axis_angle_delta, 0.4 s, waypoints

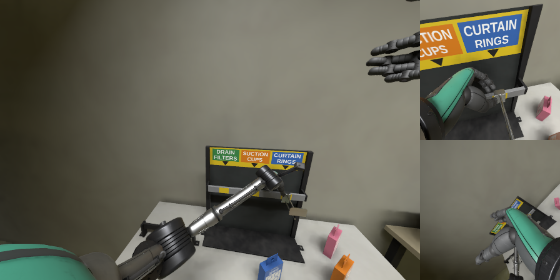R 408 -60 784, 14 99 0, 94 -14 -30, 96, tips 15 -12 123, 21 106 124, 4 106 125, -13 107 122, -28 104 102. L 686 43 315, 36 -41 -84, -87 -47 -15, 19, tips 15 -29 125, 24 -63 126, 6 -63 126, -10 -43 56, -22 -42 51. Base. Head 30 16. Camera 86 46 696, 83 48 -28, 50 -86 0

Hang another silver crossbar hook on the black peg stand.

right position: -0.1 0.1 0.0; rotation: -0.60 -0.19 -0.78 0.1
left position: -6.6 6.7 2.8; rotation: -0.38 0.29 -0.88 0.3; gripper: 3.1; thumb: 0.0 0.5 0.0; index: 0.0 -0.8 -0.1; middle: 0.0 -0.7 -0.1; ring: 0.0 0.2 0.7; little: 0.1 0.2 0.6
base: 0.0 0.0 0.0
